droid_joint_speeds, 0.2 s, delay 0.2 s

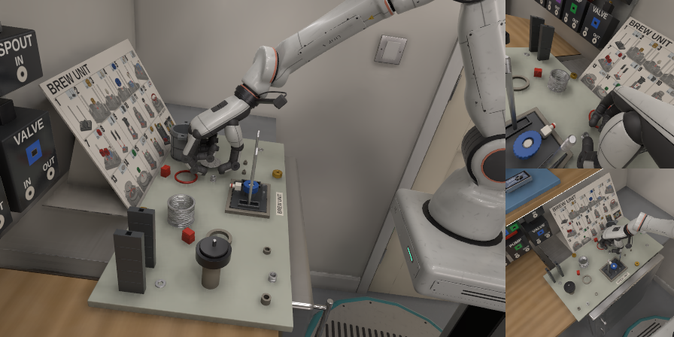R joints 13 23 108 44 40 -89, 653 -2 881, -6 12 -99, 90 44 0, 11, tips 24 43 155, 25 90 157, 9 62 106, -14 57 94, -30 56 85. Torso joints 478. Base. Camera 497 716 1342, 7 -86 -51, -98 -15 12

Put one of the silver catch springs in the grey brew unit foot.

[0.00, 0.00, 0.00, 0.01, -0.01, -0.01, 0.92, 0.000, 0.000, 0.000, 0.000, 0.000, 0.000, 0.000, 0.000, 0.000, 0.000, 0.000, 0.000, 0.000, 0.000, 0.000, 0.000, 0.000, 0.000, 0.00]
